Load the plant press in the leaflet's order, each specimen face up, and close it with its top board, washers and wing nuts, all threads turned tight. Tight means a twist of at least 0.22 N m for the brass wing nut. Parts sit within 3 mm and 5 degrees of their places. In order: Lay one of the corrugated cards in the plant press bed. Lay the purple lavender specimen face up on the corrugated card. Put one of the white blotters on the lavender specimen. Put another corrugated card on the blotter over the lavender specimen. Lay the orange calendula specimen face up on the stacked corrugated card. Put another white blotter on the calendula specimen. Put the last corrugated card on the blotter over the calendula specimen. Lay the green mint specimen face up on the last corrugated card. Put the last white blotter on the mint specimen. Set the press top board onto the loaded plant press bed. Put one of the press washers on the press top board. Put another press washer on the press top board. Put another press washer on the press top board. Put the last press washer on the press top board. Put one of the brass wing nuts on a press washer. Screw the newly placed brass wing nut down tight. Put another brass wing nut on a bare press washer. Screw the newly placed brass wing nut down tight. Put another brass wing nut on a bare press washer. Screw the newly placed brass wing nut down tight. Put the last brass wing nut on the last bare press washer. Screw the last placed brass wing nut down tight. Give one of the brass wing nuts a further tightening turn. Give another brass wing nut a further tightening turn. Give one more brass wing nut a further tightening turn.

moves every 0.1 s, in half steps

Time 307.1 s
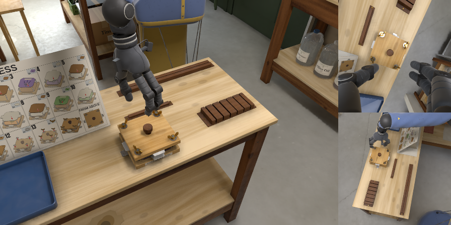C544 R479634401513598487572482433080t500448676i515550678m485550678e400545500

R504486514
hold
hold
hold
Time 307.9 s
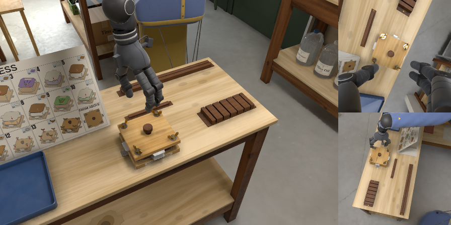C544 R479633403513598488572482433080t500448676i515550678m485550678e401543500

hold
hold
hold
hold
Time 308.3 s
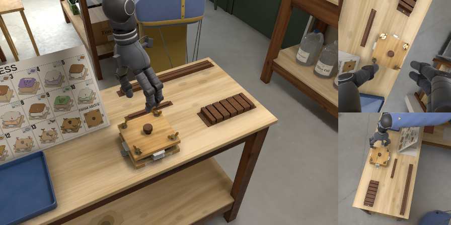C544 R479633403513598488572482433080t500448676i515550678m485550678e401543500

hold
hold
hold
hold
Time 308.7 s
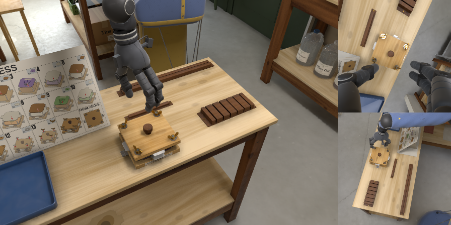C544 R479633403513598488572482433080t500448676i515550678m485550678e401543500

done
